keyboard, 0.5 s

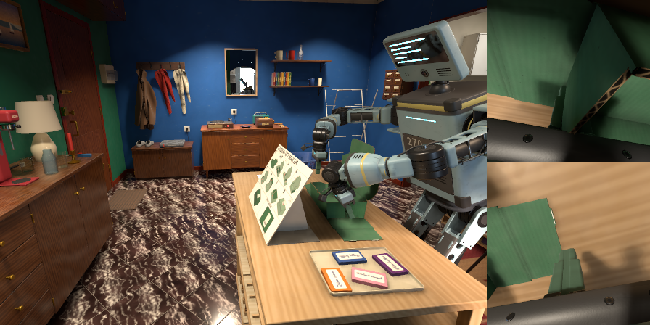R 408 459 1408, 0 100 -1, -3 1 100, 0. L 437 513 994, 43 91 1, -3 0 100, 2. Base. Camera 1351, 0 28 96, 100 1 0

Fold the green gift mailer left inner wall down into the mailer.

R> a5 f54 L> x2
